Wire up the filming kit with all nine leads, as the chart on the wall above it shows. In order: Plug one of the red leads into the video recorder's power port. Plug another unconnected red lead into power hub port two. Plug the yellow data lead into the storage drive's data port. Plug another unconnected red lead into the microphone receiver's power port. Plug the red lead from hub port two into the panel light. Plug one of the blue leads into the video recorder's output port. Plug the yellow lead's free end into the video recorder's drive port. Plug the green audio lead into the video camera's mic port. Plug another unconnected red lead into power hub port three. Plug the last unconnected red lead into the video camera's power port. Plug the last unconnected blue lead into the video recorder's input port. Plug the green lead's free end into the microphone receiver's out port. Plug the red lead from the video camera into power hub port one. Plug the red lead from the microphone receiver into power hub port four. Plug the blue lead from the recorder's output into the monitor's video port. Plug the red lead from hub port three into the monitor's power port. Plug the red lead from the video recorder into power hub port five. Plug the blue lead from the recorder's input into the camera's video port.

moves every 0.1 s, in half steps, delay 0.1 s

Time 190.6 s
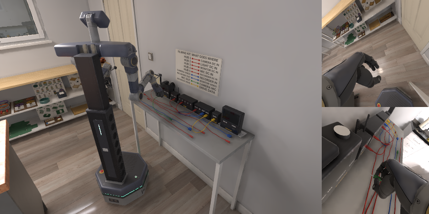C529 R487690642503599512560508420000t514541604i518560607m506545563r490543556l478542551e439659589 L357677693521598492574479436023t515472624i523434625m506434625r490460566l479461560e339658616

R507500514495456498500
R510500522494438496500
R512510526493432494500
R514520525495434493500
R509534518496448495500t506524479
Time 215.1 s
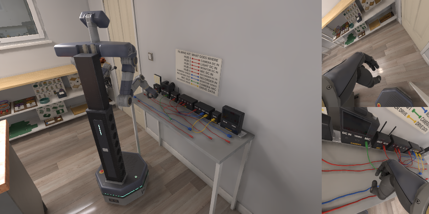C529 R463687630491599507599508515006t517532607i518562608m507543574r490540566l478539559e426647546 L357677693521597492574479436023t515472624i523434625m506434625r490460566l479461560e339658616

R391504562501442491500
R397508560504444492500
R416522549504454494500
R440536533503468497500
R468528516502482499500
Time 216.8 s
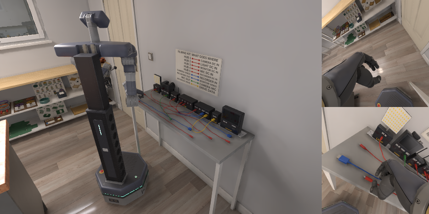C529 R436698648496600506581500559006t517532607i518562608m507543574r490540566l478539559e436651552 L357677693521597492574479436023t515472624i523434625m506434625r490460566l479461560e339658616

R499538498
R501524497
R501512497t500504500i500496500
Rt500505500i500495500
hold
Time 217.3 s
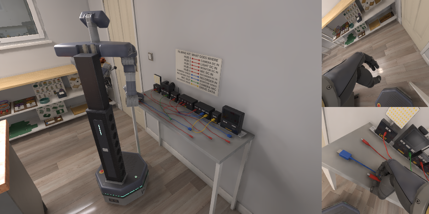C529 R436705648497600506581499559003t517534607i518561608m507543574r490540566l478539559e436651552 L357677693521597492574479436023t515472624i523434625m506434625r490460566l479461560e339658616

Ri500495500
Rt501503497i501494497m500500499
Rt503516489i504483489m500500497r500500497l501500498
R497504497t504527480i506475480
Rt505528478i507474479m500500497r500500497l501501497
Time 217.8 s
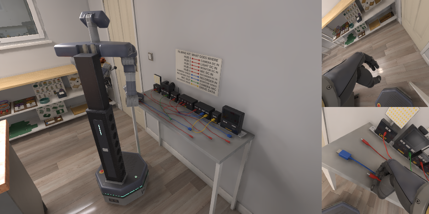C529 R436706648497600506581499559000t518537605i519557607m507543572r490540564l479539558e436651552 L357677693521597492574479436023t515472624i523434625m506434625r490460566l479461560e339658616

Rt504527480m500500497r500500497
Rm500500497r500500497l500500498
Ri507473479m500500497r500500497l500500498
Rm500500497r500500497l500500498
hold
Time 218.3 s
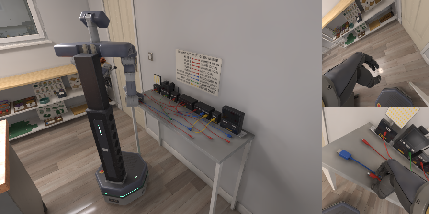C529 R436706648497600506581499559000t518539604i518558607m507543568r490540560l479540554e436651552 L357677693521597492574479436023t515472624i523434625m506434625r490460566l479461560e339658616

R497500499t505526479i507472478m500500497r500501497l500501498
R499488498
R504472499
R527448503500504500500m500501498r499501499l500501499
R556428507499514503500
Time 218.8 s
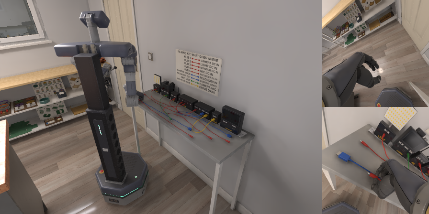C529 R438699648497600506581499558000t518539604i518558607m507544564r490541557l478541552e435651552 L357677693521597492574479436023t515472624i523434625m506434625r490460566l479461560e339658616

R587430510498534505500
R608444515496550506500m500501500r500502499
R608468515496562508500
R592486511497570510500
R558496506497572510500
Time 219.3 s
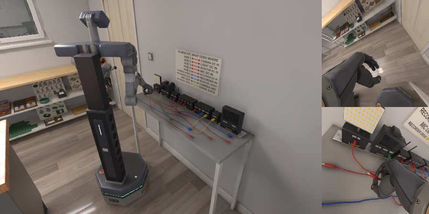C529 R462687652493600506598506520000t518539604i518558607m507545563r490543556l478542551e432656565 L357677693521597492574479436023t515472624i523434625m506434625r490460566l479461560e339658616

R527498503499572509500
R508498499501572508500
R499498498504568509500
R497498499502548506500
R497498499501526504500
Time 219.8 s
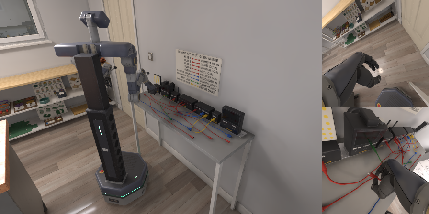C529 R467687653489599513589516456000t518539604i518558607m507545563r490543556l478542551e435659584 L357677693521598492574479436023t515472624i523434625m506434625r490460566l479461560e339658616

R497500499501516502500
R499500498501516502500
R499500498501516502500
R499500498501516502500
R500498500503516501500e489500515
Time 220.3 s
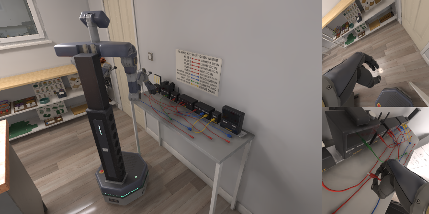C529 R467687653490598515579517442000t518539604i518558607m507545563r490543556l478542551e436659589 L357677693521598492574479436023t515472624i523434625m506434625r490460566l479461560e339658616

R501496502503516501500e475500518
R497498499501516504500e469498520
R499500496501520504500e463496522
R499500498503524501500e460494524
R499500498503526501500e461494527
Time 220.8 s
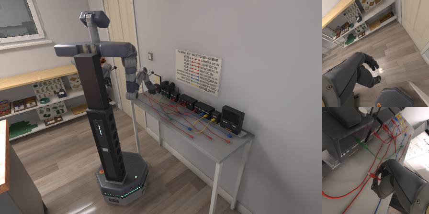C529 R467687653490598519568520429000t518539604i518558607m507545563r490543556l478542551e430658593 L357677693521598492574479436023t515472624i523434625m506434625r490460566l479461560e339658616

R499500496503526503500e465492526
R497500497501520502500
R497500499500512500500
R501498497
R501498497
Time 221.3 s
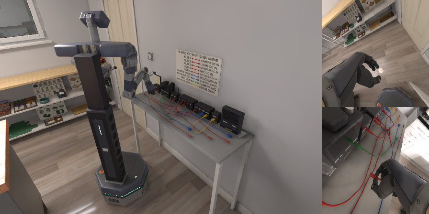C529 R467687654493597522554522419000t518539604i518558607m507545563r490543556l478542551e423657598 L357677693521597492574479436023t515472624i523434625m506434625r490460566l479461560e339658616

hold
hold
R506504504503502501500
R517512511
R530520523500504500500
R542528531500506500500
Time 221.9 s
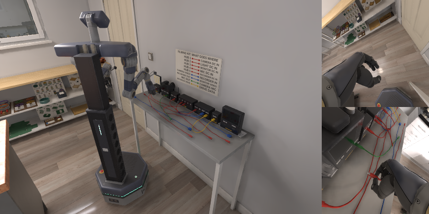C529 R469688655492597523553524419000t518539604i518558607m507545563r490543556l478542551e423656600 L357677693521597492574479436023t515472624i523434625m506434625r490460566l479461560e339658616

R548526537502506499500
R550518537502504499500
R547508534
R540502528
R528500517
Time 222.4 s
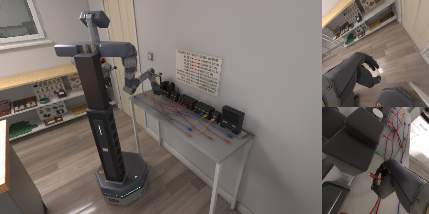C529 R481694665493597523550524416000t518539604i518558607m507545563r490543556l478542551e423652615 L357677693521597492574479436023t515472624i523434625m506434625r490460566l479461560e339658616

R517498511502502499500
R512498508501504497500
R512498508502504495500
R514498510502506495500
R517498511503508497500
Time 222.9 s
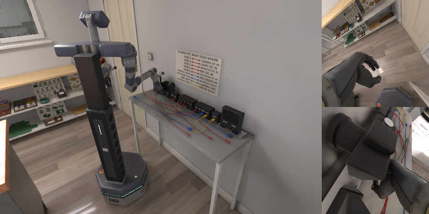C529 R486694668495597524548524416000t517539604i518558607m507545563r490543556l478542551e425650621 L357677692521597492574479436023t515472624i523434625m506434625r490460566l479461560e339658615

R519498512503506497500
R520498514
R515500511
R515498511
hold
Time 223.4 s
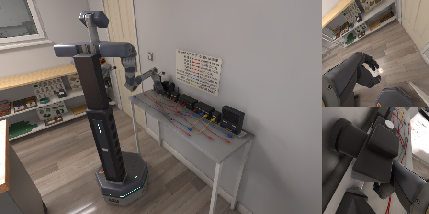C529 R488695670497597525544523414000t514540604i518559607m507545563r490543556l478542551e426648623 L357677692521597492574479436023t515472624i523434625m506434625r490460566l479461560e339658616

hold
hold
R506498504
R499498498
R496498495502500499500
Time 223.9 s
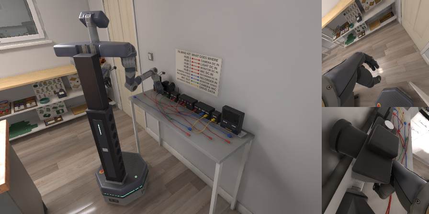C529 R488694670498597525545524414000t514540604i518559607m507545563r490543556l478542551e426649623 L357677692521597492574479436023t515472624i523434625m506434625r490460566l479461560e339658616

R493498492t506520485i505476484
R493498492t502508496i502491496
Rt499500500i500501500
Rt499499500i499502500
Rt499498499i499503499
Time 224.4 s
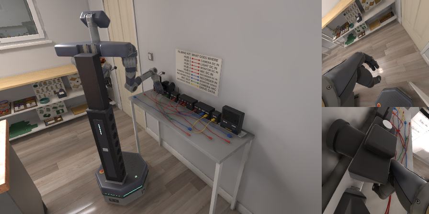C529 R488694669498597526545524414000t514538605i519560608m507545563r490543556l478542551e425650621 L357677693520598492574479436023t515472624i523434625m506434625r490460566l479461560e339658616

Rt499497499i499502499
hold
R499500498i500501500
R499498498t501498500m500499502r500499501l500499501
R499492496t502497501i500499500m500499505r500499502l500500503
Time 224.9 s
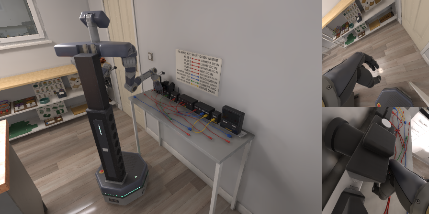C529 R487694669498597526545524414004t513535604i518563607m507545563r490543556l478542551e425650620 L357677693521597492574479436023t515472624i523434625m506434625r490460566l479461560e339658615

R495482491t503497502m500498507r500498506l501498505
R482472481t503498502m500499507r500499504l501499503e486502490
R469466473500498500500m499500506r500497504l501498504
R460470472500494500500i500500501r500498504
R455480476500486500500
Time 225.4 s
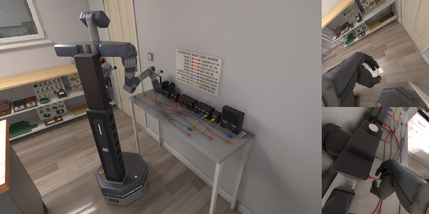C529 R483688665498597526546524414005t517532606i518562607m506543573r490540562l479539557e422651617 L357677693521597492574479436023t515472624i523434625m506434625r490460566l479461560e339658615

R453486490498468501500l500500502
R451486506498448501500r500501501
R451482516498436501500r500501501
R448480520498430501500r500501501
R446480520498426501500
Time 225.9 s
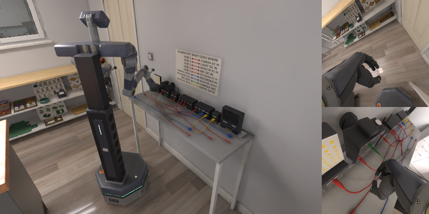C529 R469684665488597521577523441006t517532606i518562608m506543574r490540565l478539559e422655605 L357677693521597492574479436023t515472624i523434625m506434625r490460566l479461560e339658616

R446482520498426501500
R446482520497428499500
R448480520497430499500
R452482520500436500500
R459486517500446500500
